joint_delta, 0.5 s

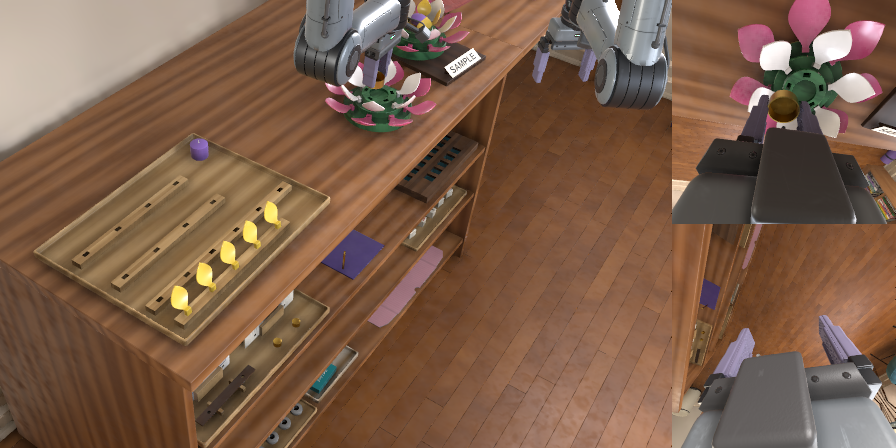R joints -26 -4 9 119 4 -93 -14, 273 -297 176, 0 0 -100, 0 -100 0, 94. L joints -2 3 -34 91 24 -87 59, 370 85 121, 3 4 -100, 76 -65 0, 43. Torso joints 674. Base. Camera -1085 437 1071, 71 -14 -69, -14 -99 6

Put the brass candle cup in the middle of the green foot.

R501499501500500499499500 L550434536351473581494491 B500500500
